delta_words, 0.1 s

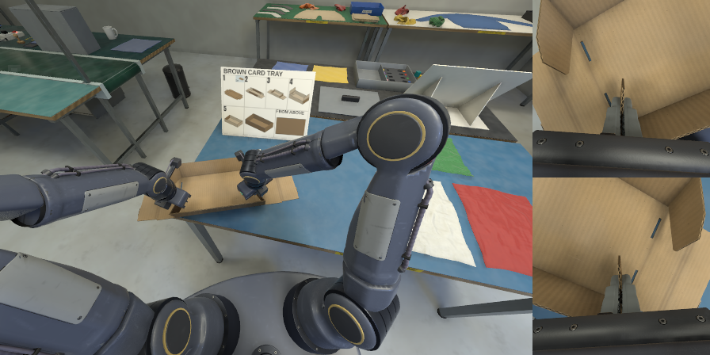R -39 575 393, -5 95 31, 77 -16 62, 3. L -299 575 351, -5 95 31, 93 16 -35, 3. Base. Camera 625, 0 78 62, 100 0 0

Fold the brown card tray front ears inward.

R right 8 up 1 away 6 tipnear 1 cw 10 tipleft 3 open 2 L left 10 up 1 away 3 ccw 9 tipright 3 open 2
